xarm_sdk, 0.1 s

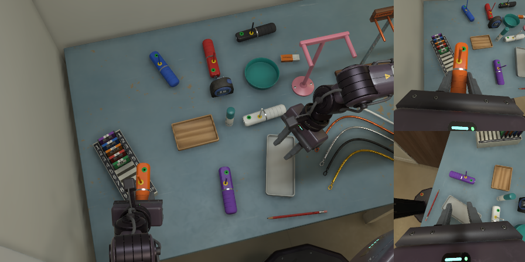R 434 -115 192, 8 46 -89, 98 -18 0, 36. L 579 242 211, 43 -39 -82, -66 -75 1, 34. Base. Camera 286 327 1326, 28 -25 -93, -68 -74 0
right.set_servo_cartesian([433.8, -115.3, 192.1, -179.8, -27.7, 79.7])
right.set_gripper_position(277)
left.set_servo_cartesian([578.8, 241.8, 210.9, 179.6, -35.3, -41.3])
left.set_gripper_position(261)
base.move(0.0, 0.0, 0.0)

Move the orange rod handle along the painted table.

right.set_servo_cartesian([434.0, -115.2, 192.0, -179.8, -27.7, 79.7])
left.set_servo_cartesian([579.1, 241.8, 210.8, 179.7, -35.3, -41.3])
left.set_gripper_position(4)
base.move(-10.1, -7.3, 4.8)
